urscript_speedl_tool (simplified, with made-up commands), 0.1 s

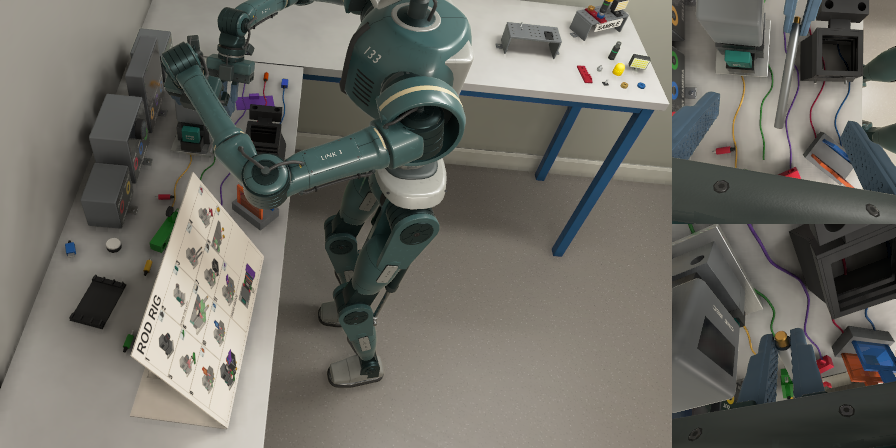R -166 1089 1253, -6 92 -39, 98 -2 -19, 13. L -201 974 1119, 10 89 45, 97 0 -23, 106. Base. Camera 1226, 8 77 63, 100 -10 0

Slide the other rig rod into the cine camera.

right: speedl(in_tool([0.000, 0.016, -0.017, 0.00, 0.00, 0.00]), a=5)
right: rq_move(255)
left: speedl(in_tool([0.000, 0.000, 0.000, 0.00, 0.00, 0.00]), a=5)
left: rq_move(10)
set_base([0.000, 0.000, 0.00])
